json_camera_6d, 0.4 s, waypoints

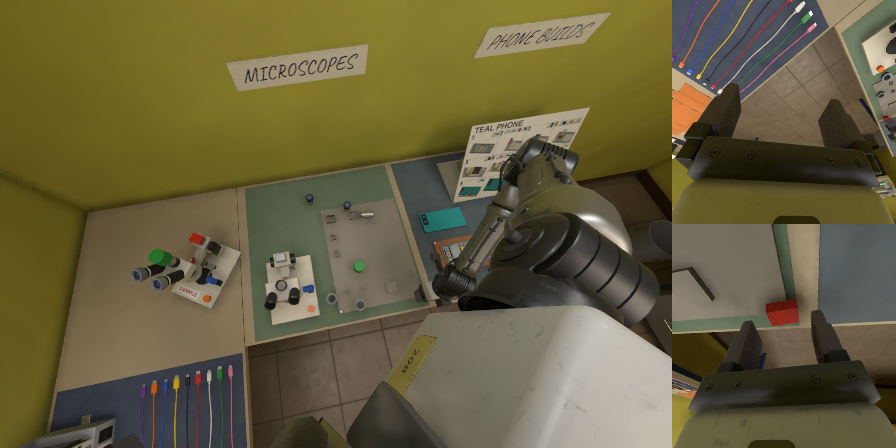R 305 235 808, -11 46 88, 97 -12 19, 60. L -367 404 384, 0 36 93, 64 -71 28, 94. Base. Head -50 69. Camera 1646, 0 -36 -93
{"right": {"position": [0.305, 0.235, 0.808], "rotation": [-0.193, -0.878, 0.438, 0.975, -0.120, 0.189], "gripper": 0.060}, "left": {"position": [-0.367, 0.404, 0.384], "rotation": [-0.766, -0.599, 0.233, 0.643, -0.714, 0.278], "gripper": 0.094}, "base": [0.000, 0.000, 0.000], "head": [-0.873, 1.200]}

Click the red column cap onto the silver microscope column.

{"right": {"position": [0.303, 0.247, 0.828], "rotation": [-0.193, -0.878, 0.438, 0.975, -0.120, 0.188], "gripper": 0.060}, "left": {"position": [-0.367, 0.404, 0.384], "rotation": [-0.766, -0.599, 0.233, 0.643, -0.714, 0.277], "gripper": 0.094}, "base": [0.000, 0.000, 0.000], "head": [-0.871, 1.199]}
